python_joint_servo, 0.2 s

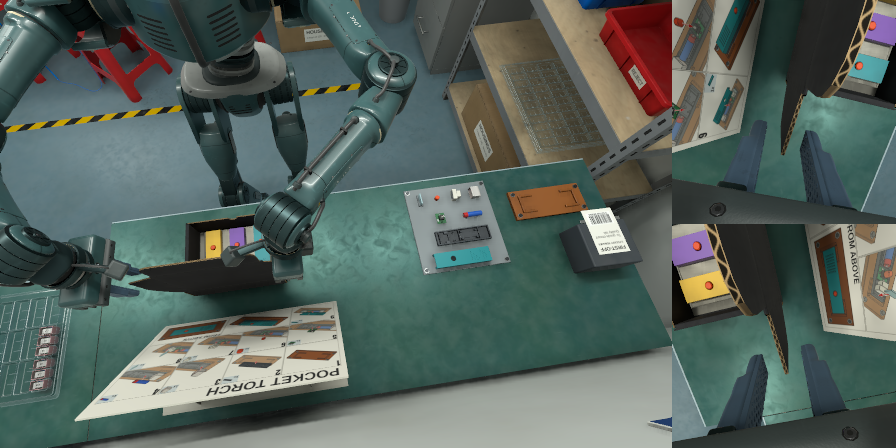R joints 84 30 -77 70 87 -93 -51, 572 -174 214, 1 12 -99, 100 0 1, 30. L joints 87 25 -82 69 90 -89 -46, 572 124 210, 1 -13 -99, -100 -1 -1, 30. Torso joints 432. Base. Camera 738 203 819, -35 4 -94, 14 99 -1
right.servo_j([1.470, 0.531, -1.346, 1.227, 1.517, -1.626, -0.891])
right.gripper.move(0.030)
left.servo_j([1.514, 0.432, -1.437, 1.196, 1.569, -1.562, -0.799])
left.gripper.move(0.030)
torso.move(0.432)
base.move(0.000, 0.000, 0.000)

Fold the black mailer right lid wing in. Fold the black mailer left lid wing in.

right.servo_j([1.463, 0.530, -1.347, 1.226, 1.512, -1.619, -0.892])
left.servo_j([1.505, 0.433, -1.438, 1.197, 1.563, -1.554, -0.800])
